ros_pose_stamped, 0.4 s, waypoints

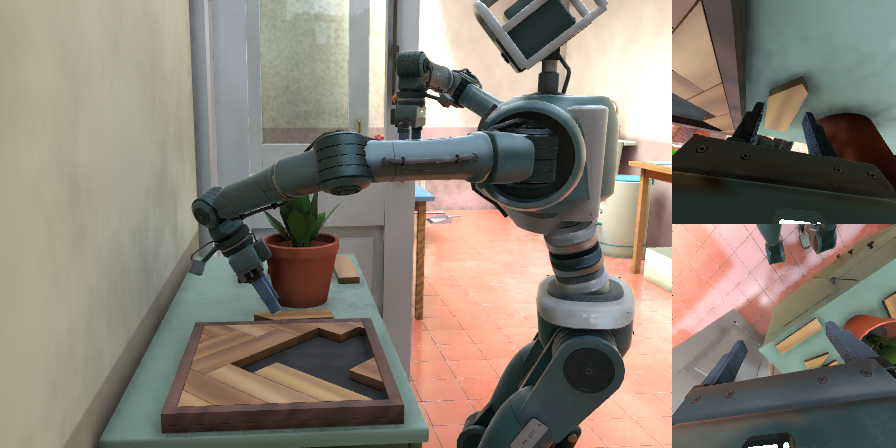R 326 -134 281, 0 0 -100, 0 100 0, 110. L 494 268 45, -43 -23 -87, 47 -88 0, 54. Base. Camera -1 1334 433, 32 -93 -20, -95 -33 0
right_pose: {position: {x: 0.3257, y: -0.1343, z: 0.2805}, orientation: {x: 0.000, y: 1.000, z: 0.001, w: 0.000}}
right_gripper: {position: 0.1100}
left_pose: {position: {x: 0.4938, y: 0.2682, z: 0.0450}, orientation: {x: 0.938, y: 0.234, z: -0.247, w: 0.062}}
left_gripper: {position: 0.0543}
base: {forward: 0.0000, left: 0.0000, turn_left: 0.000}

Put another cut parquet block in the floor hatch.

right_pose: {position: {x: 0.3259, y: -0.1343, z: 0.2805}, orientation: {x: 0.000, y: 1.000, z: 0.001, w: 0.000}}
left_pose: {position: {x: 0.4884, y: 0.2650, z: 0.0226}, orientation: {x: 0.938, y: 0.235, z: -0.246, w: 0.063}}
base: {forward: -0.0004, left: 0.0000, turn_left: 0.000}
